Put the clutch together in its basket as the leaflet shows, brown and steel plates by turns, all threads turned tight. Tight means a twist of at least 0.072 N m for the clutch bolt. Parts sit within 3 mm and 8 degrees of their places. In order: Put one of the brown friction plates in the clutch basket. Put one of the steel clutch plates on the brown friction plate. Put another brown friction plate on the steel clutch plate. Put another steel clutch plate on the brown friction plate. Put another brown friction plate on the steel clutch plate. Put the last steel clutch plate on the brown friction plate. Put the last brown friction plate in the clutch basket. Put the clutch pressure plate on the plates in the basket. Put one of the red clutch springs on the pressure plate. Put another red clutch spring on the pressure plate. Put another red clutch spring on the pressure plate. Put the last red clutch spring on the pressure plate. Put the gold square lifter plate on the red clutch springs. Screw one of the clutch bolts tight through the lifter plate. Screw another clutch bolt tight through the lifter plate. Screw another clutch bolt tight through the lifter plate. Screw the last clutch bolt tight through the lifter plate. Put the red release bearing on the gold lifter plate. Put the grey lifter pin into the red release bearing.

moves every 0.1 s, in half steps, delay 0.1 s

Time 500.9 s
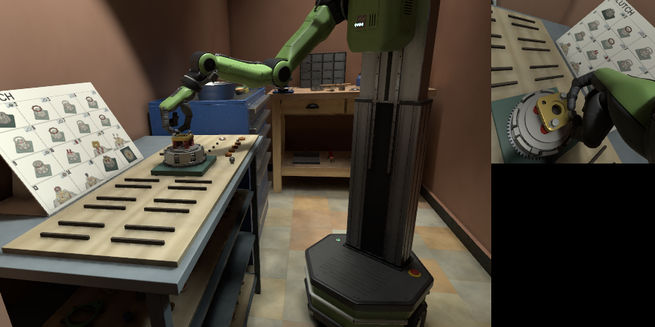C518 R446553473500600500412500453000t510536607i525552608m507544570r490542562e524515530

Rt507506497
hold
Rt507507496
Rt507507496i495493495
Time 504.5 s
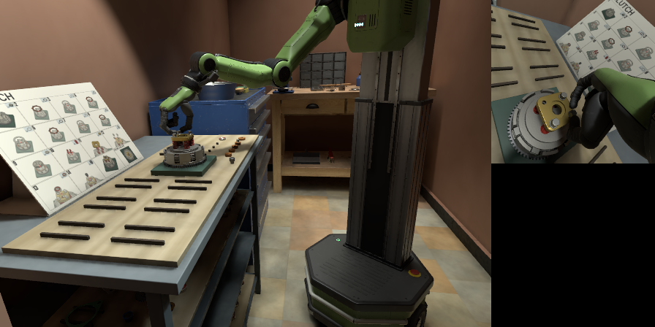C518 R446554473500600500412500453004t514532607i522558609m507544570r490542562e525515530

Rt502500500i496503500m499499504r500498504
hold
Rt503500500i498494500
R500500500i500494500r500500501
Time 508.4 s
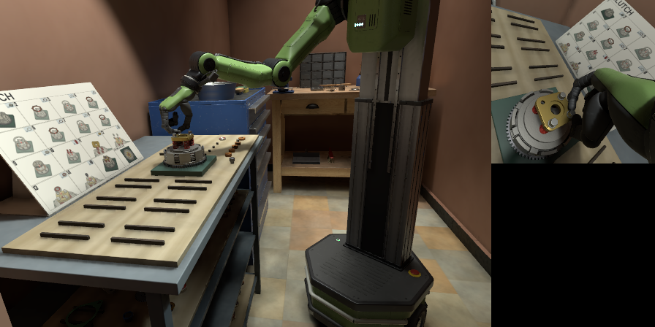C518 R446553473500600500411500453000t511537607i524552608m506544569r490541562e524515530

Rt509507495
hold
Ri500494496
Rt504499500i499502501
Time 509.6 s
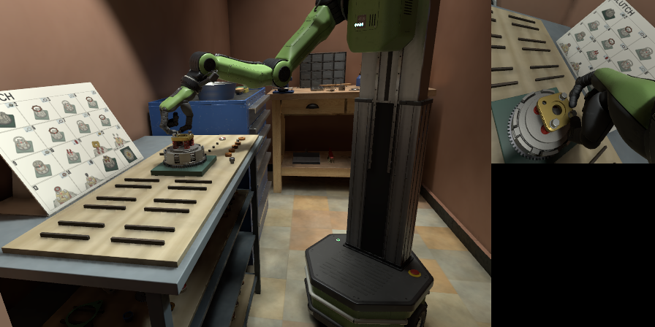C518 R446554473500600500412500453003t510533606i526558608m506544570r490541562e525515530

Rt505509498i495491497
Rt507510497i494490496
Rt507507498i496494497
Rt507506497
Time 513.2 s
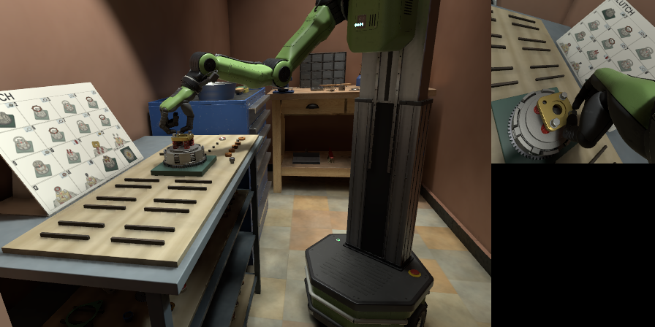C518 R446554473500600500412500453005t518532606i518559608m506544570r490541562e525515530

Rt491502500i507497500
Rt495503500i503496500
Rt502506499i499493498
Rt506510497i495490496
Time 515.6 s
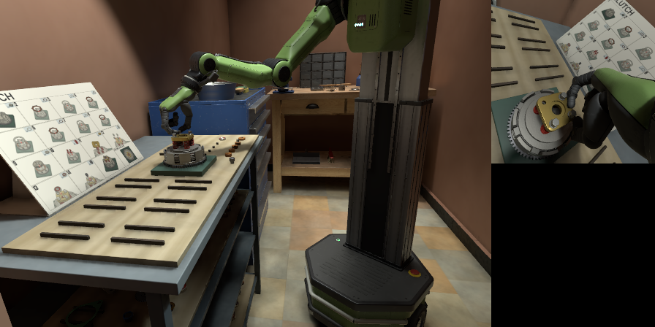C518 R446554473500600500412500453000t508535606i527555608m506544570r490541562e524515530

Rt507506498i496493496
hold
Rt507506496i497493495
Rt507506496
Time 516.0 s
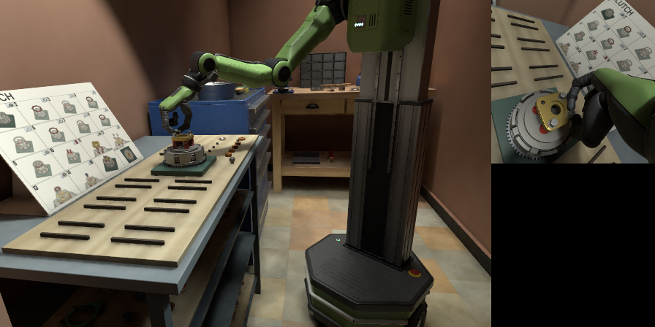C518 R446553473500600500411500453000t511537607i526552608m506544570r490541562e524515530

Rt508507496i495494495
hold
Rt508508495
hold
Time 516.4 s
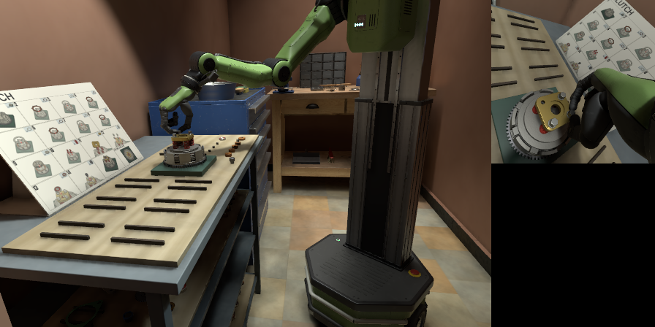C518 R446553473500600500411500453000t514535607i521554609m506544570r490541562e524515530

hold
Rt502499500i498502500
Rt502498499i498505499
Rt502498499
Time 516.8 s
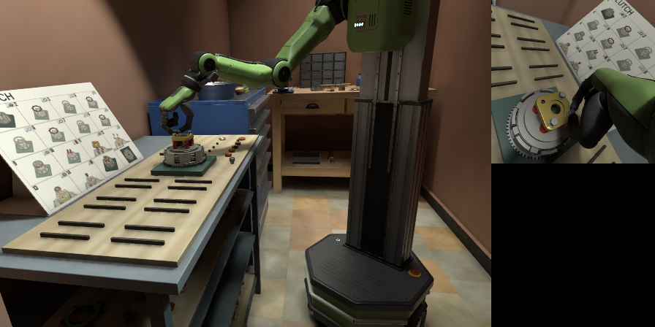C518 R446554473500600500411500453000t517534607i520555608m506544570r490541562e525515530

Rt499499500i502503500
Rt494500500i506500500
Rt491501500i508498500
Rt491502500i506497500
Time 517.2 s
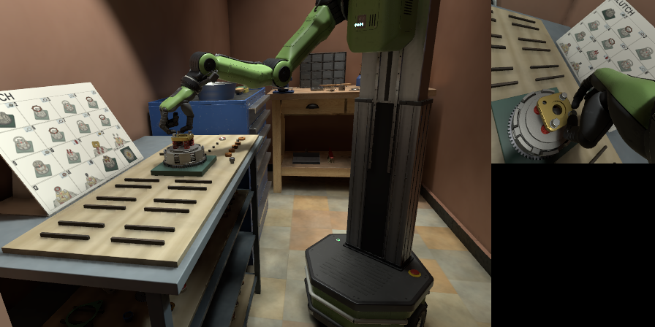C518 R446554473500600500412500453005t516532606i521559608m506544570r490541562e525515530

Rt496504500i502495500
Rt502507499i497493498
Rt507510497i495490496
Rt508507498
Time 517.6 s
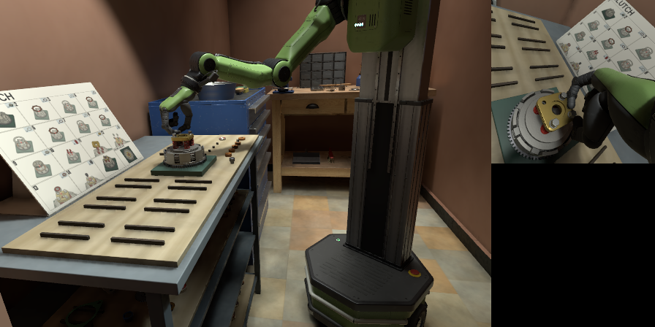C518 R446554473500600500412500453000t509536606i526553607m506544570r490541562e524515530

Ri496493497
Rt507506497i495494496
Rt507506496
Rt508506496
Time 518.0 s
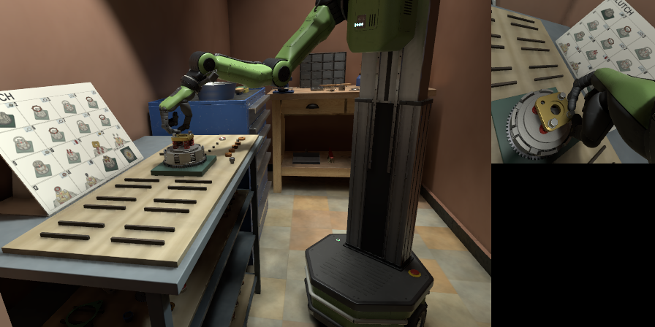C518 R446553473500600500411500454000t511537607i523553608m506544570r490541562e524515530

Ri499494496
Rt508507496
hold
hold
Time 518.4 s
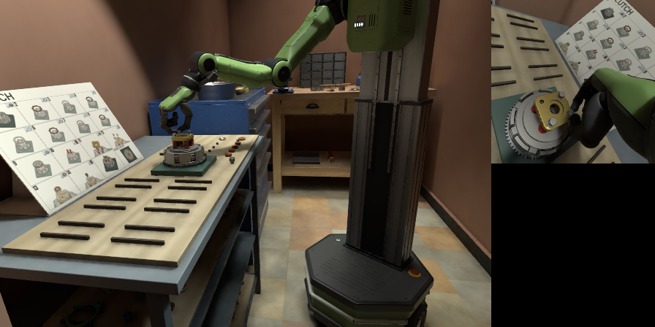C518 R446553473500600500411500454000t513536607i520553608m506544570r490541562e524515530

Rt505498500i499502500
Rt505497499i499505500
Rt505496499i499507500
Rt501498499i500505500
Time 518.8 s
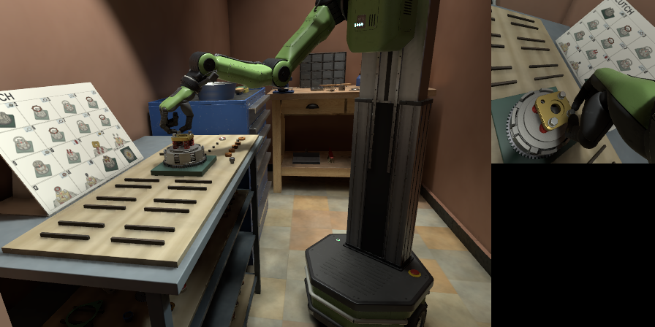C518 R446554473500600500411500453002t517533607i519557608m506544570r490541562e524515530

Rt496500500i504501500
Rt492501500i508498500
Rt491502500i508496500
R498500501t494503500i504496500
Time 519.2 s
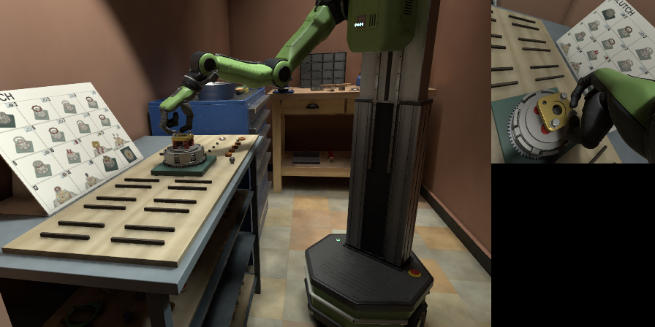C518 R446553473500600500412500453004t512532606i525558608m506544570r490541562e525515530

Rt500506499i499494498
Rt505509498i495491497
R502500499t507510497i495490496
Rt507506498i496494497
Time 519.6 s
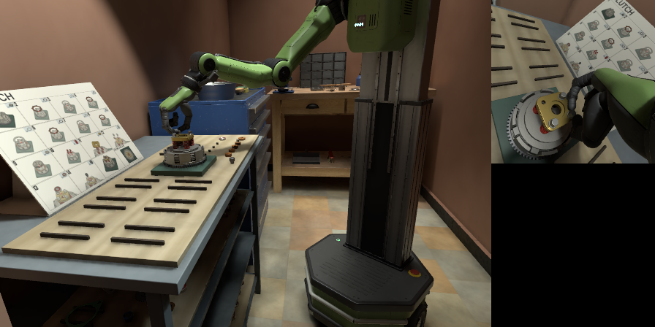C518 R446553473500600500411500453000t510537606i525552607m506544570r490541562e524515530

Ri496494496
Rt507506496
Rt507507496
Rt508508496
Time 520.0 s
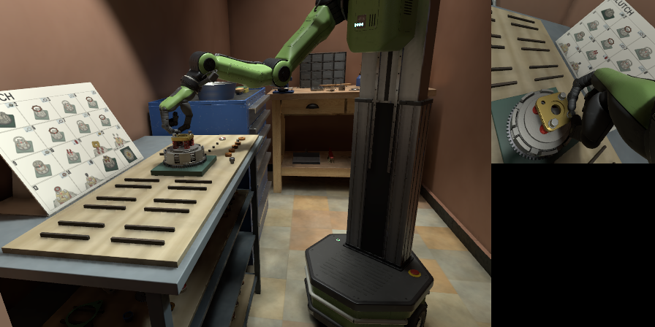C518 R446553473500600500411500453000t511536607i525552608m506544570r490541562e524515530

Ri496494495
Rt508508495
Ri497493496
Rt507509495i499493496
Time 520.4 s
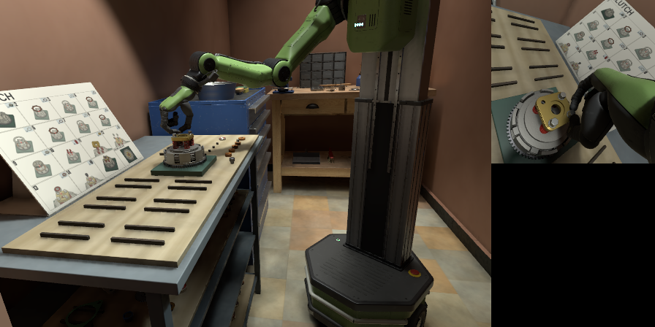C518 R446553473500600500411500453000t514534607i521554608m506544570r490541562e524515530

Rt504499499i498503500
Rt504498499i498506500
Rt502498499
Rt498499500i503503500
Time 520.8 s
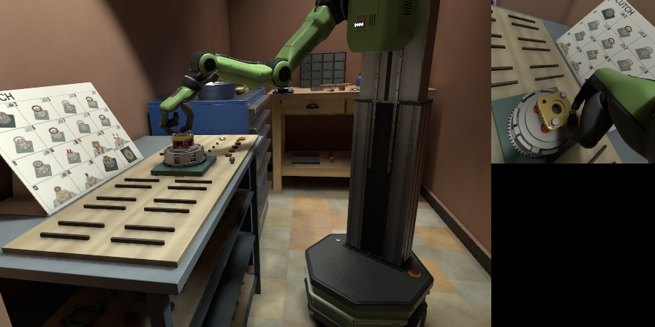C518 R447554473500600500412500453004t518533606i518558608m506544570r490541562e525515530

Rt493500500i507499500
Rt491502500i509497500
Rt492503500i505496500
Rt498504500i501495499
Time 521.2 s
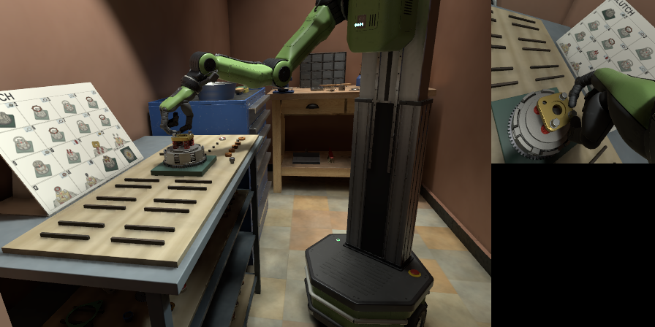C518 R446554473500600500412500453003t510533606i527558608m506544570r490541562e525515530

R500500500t503507498i496492497
Rt507510497i495490496
Rt507507498
Ri496494496
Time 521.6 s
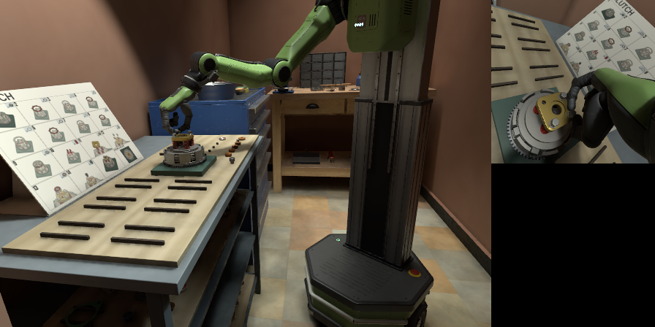C518 R446553473500600500412500453000t510537607i526552608m506544570r490541562e525515530

Rt507506497
Rt507507496
Rt508507495i496494495
hold
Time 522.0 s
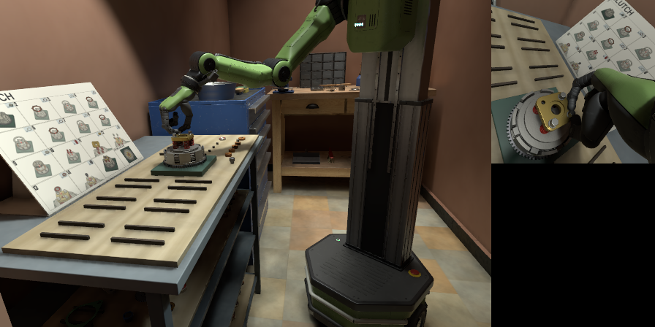C518 R446553473500600500411500453000t512536607i525552608m506544570r490541562e524515530

Rt507508495i496493495
Rt506509495
Ri498493496
Rt502500500i500501500
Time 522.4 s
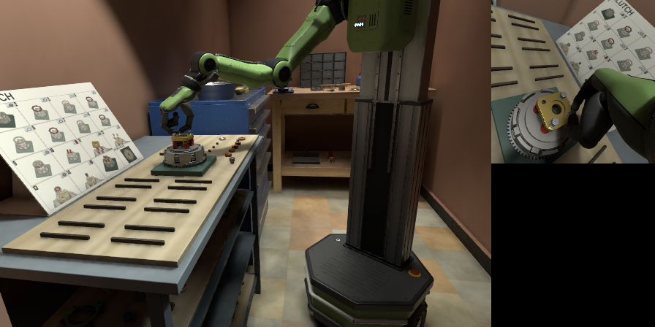C518 R446553473500600500412500453000t517534607i519554608m506544570r490541562e525515530

Rt501499499i499504499
Rt501498499i499505499
Rt498498499i501504500
Rt494499500i505501500
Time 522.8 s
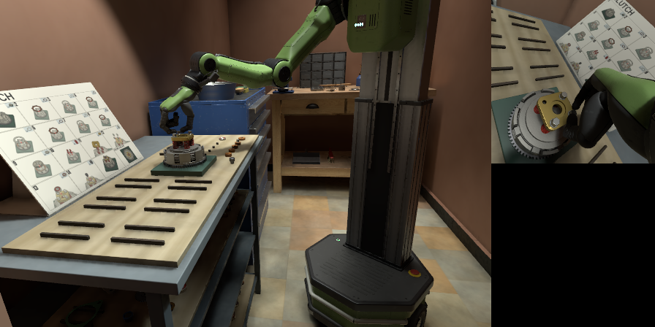C518 R447554473500600500412500453004t518532606i518559608m506544570r490541562e525515530

Rt491501500i508498500
Rt491502500i507496500
Rt495504500i503495500
Rt502506499i499493498
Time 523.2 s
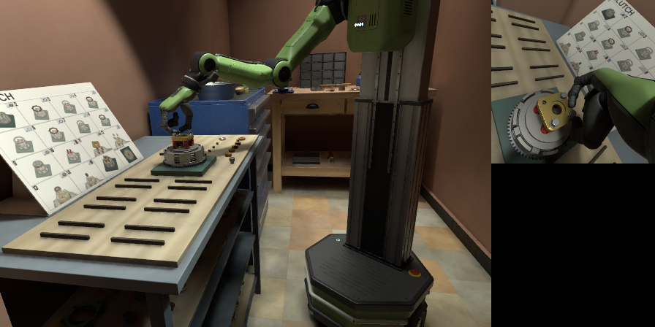C518 R446554473500600500412500453002t508533606i527557608m506544570r490541562e525515530

Rt506509498i495491497
Rt507509497i495491496
Rt507506498i496493497
Rt507506497
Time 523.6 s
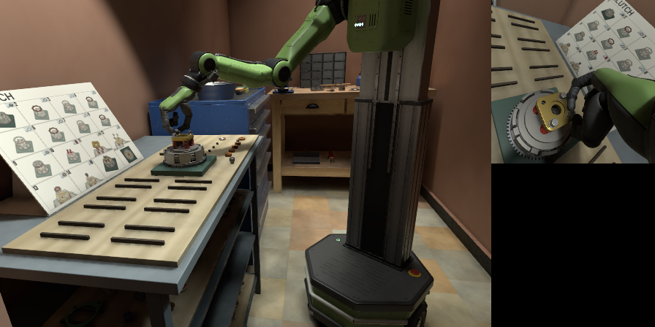C518 R446553473500600500412500453000t510537607i526552608m506544570r490541562e524515530

Rt507506496i495494495
Rt507507496
Rt508508496
Rt507509495i499493495
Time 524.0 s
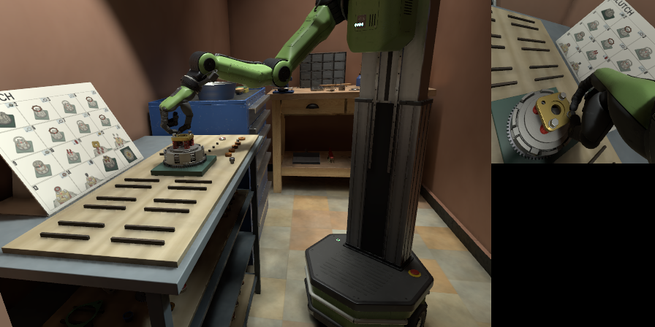C518 R446553473500600500411500453000t513535607i520554609m506544570r490541562e524515530

hold
Rt506509495
hold
Rt502499500i500503500
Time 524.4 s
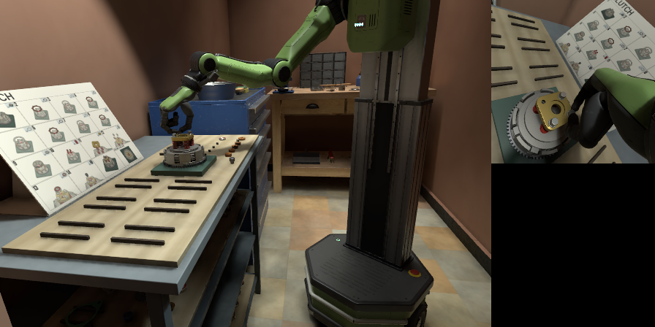C518 R446553473500600500411500453000t517535607i519555608m506544570r490541562e525515530

Rt501497499i499505499
Rt500497500i500505500
Rt496499500i503502500
Rt492501500i507499500
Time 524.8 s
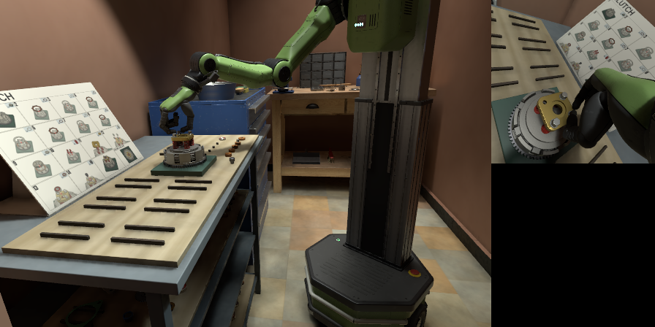C518 R447554472500600500412500453005t518532606i519559608m506544570r490541562e525515530

Rt490502500i508497500
Rt493503500i505496500
Rt499505499i500494499
Rt505508498i496492497
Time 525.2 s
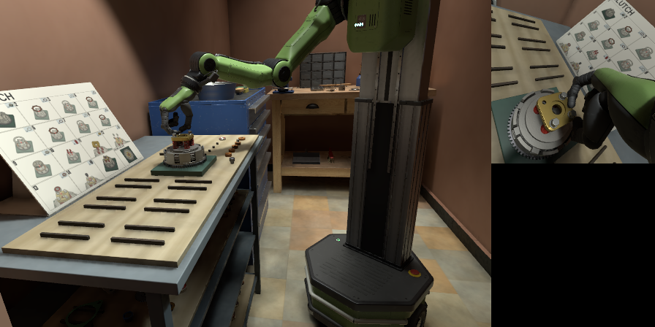C518 R446554473500600500412500453001t507534606i527556608m506544570r490541562e525515530

Rt508510497i495490496
Rt507506498i496493497
Rt507506498
Rt507506497i495494495
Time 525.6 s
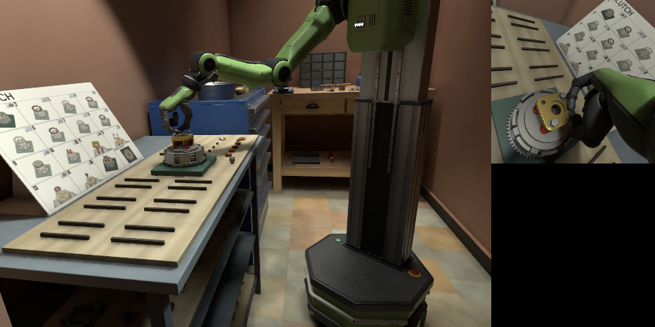C518 R446553473500600500411500453000t510537607i525552608m506544570r490541562e524515530

Rt507506496
Rt508507496i498493495
Rt508508495i500493495
hold
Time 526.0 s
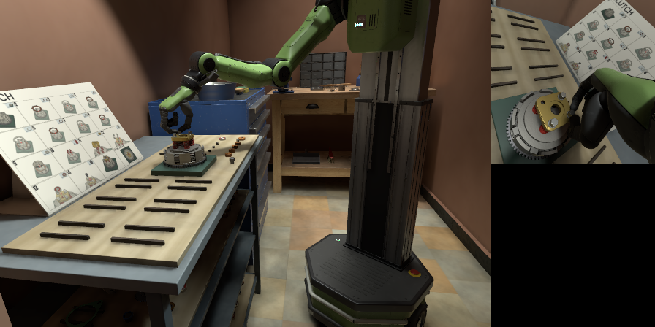C518 R446553473500600500411500453000t513535607i521554609m506544570r490541562e524515530

Rt506509495
Rt505509495
Rt502499500i498502500
Rt503498499i498505499
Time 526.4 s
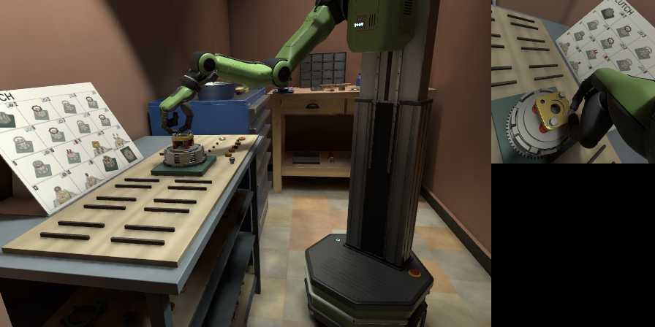C518 R446553473500600500411500454000t516534607i520554608m506544570r490541562e524515530

Rt502497500i498505500
Rt499498500i502503500
Rt494500500i506500500
Rt490502500i508497500
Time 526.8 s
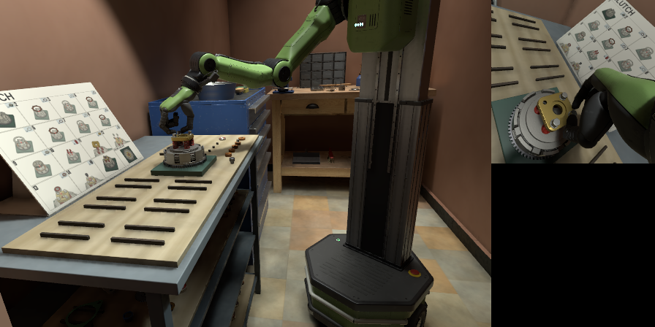C518 R446554472500600500412500453005t517531607i520559608m506544570r490541562e525515530

Rt491503500i506497500
Rt497504499i502495499
Rt503507498i498493498
Rt507509497i495490496
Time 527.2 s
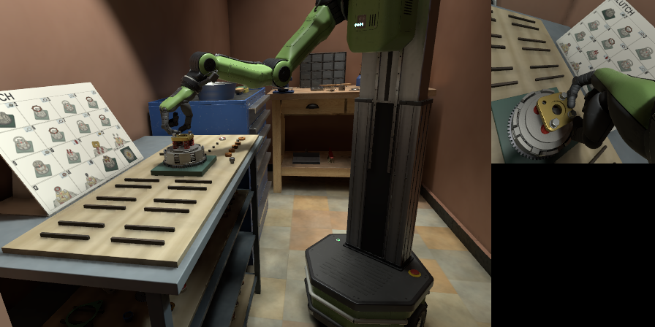C518 R446554473500600500412500453000t508535606i527555607m506544570r490541562e525515530

Rt507507498i495492497
Rt507506498
hold
Rt507506496i497494495
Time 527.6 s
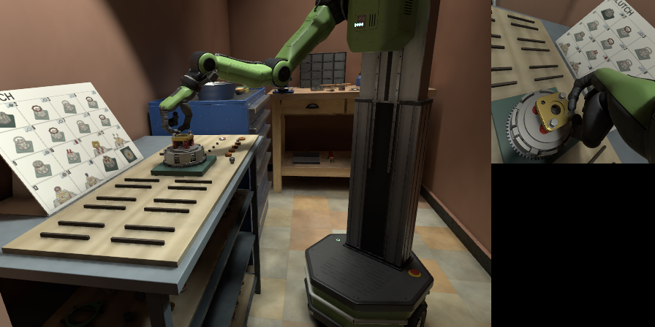C518 R446553473500600500411500453000t511537607i524553608m506544570r490541562e524515530

Rt507507496
Rt508507496
Rt508507496i498494496
Rt508507496
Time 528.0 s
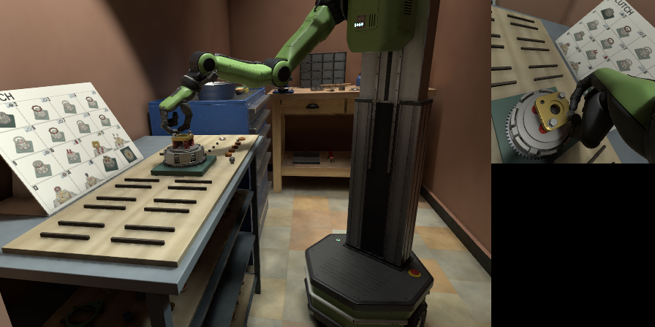C518 R446553473500600500411500454000t512536606i522553608m506544570r490541562e524515530

Rt508508496
Rt505498500i499502500
Ri499505500
Rt505496499i499506500
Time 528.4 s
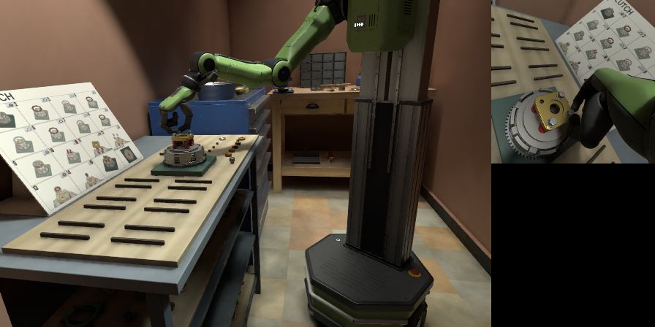C518 R446553473500600500411500454000t514534607i519554608m506544570r490541562e524515530

Rt502498499i500505500
Rt497499499i504502500
Rt492501500i508498500
Rt491502500i508496500
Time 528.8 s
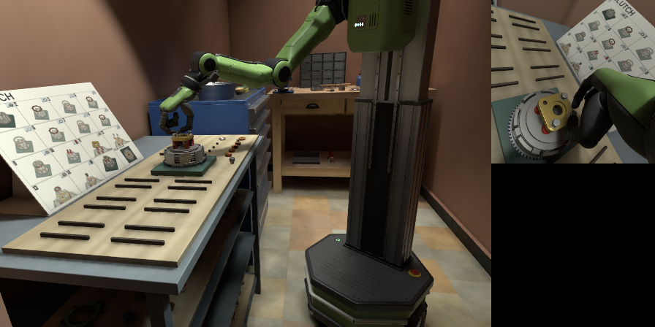C518 R446554472500600500412500453005t515532606i521560608m506544570r490541562e525515530

Rt494503500i504496500
R498500501t500506500i499494499
Rt505509498i495491497
R500500500t507510497i494490496
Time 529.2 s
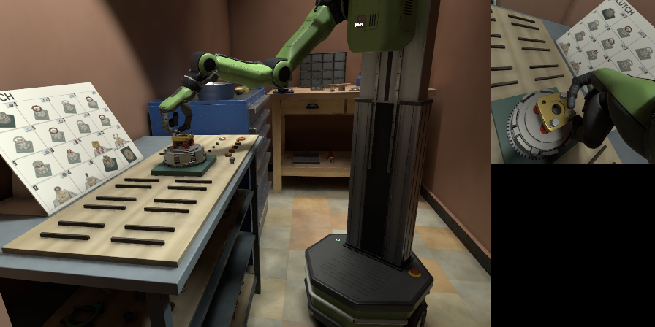C518 R446554473500600500411500453000t509537606i526553607m506544570r490541562e524515530

R502500499t507506498i496493497
Ri497493496
hold
Rt507506496i495493495
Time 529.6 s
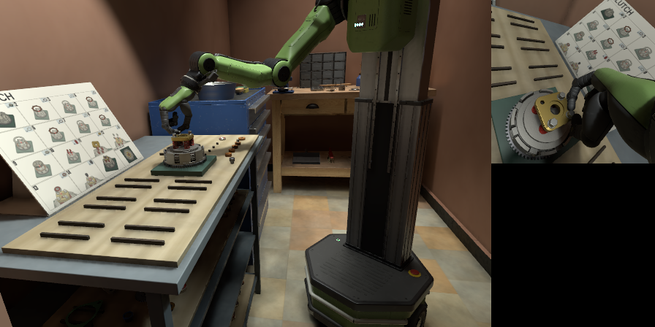C518 R446553473500600500411500454000t511537607i526552608m506544570r490541562e524515530

Rt508506496
Ri497493495
Rt508507496i501495497
Ri501495497
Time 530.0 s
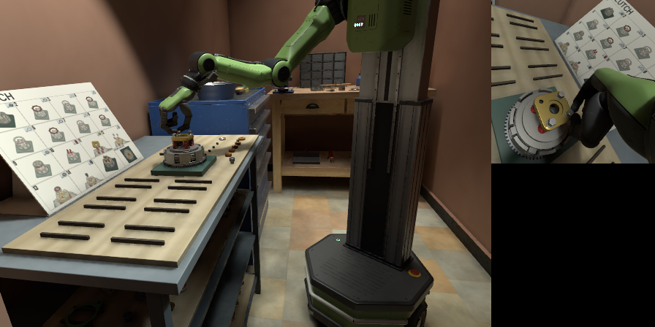C518 R446554474500600500411500454000t513537606i520553608m506544570r490541562e524515530

Rt507507496i500494496
Rt505504497i500496497
Rt505499499i499502499
Rt505495500i499507501
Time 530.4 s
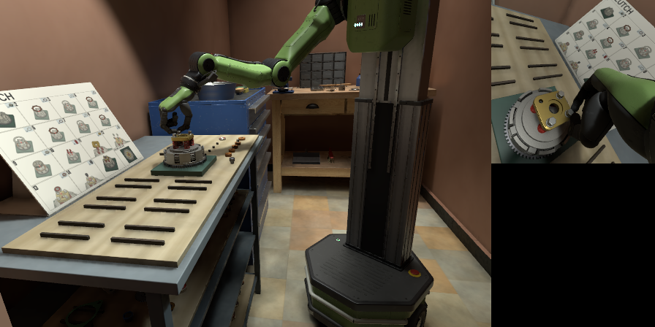C518 R446554474500600500411500454000t513537606i519553607m506544570r490541562e524515530

Ri499507501
hold
Rt501499500
hold
